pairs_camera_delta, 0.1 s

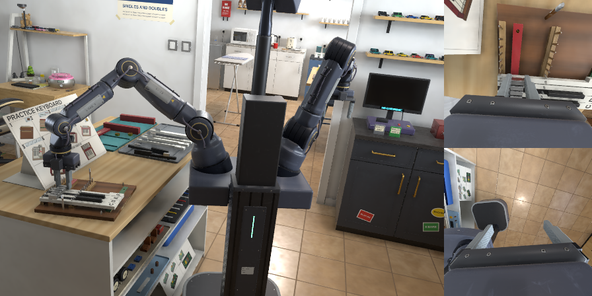R 525 -153 1744, -8 93 35, 100 5 8, 110. L -560 131 1342, -8 93 36, 99 10 -6, 27. Base. Camera 1544, 8 -93 -35

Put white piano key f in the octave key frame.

R: position x=+0 y=+0 z=+0 rotation rx=-0.1 ry=+0.0 rz=+0.0 | L: position x=-1 y=-1 z=+1 rotation rx=+0.0 ry=+0.5 rz=+0.1 grip=+15 | base forward=+0 left=+0 turn_left=+0.0
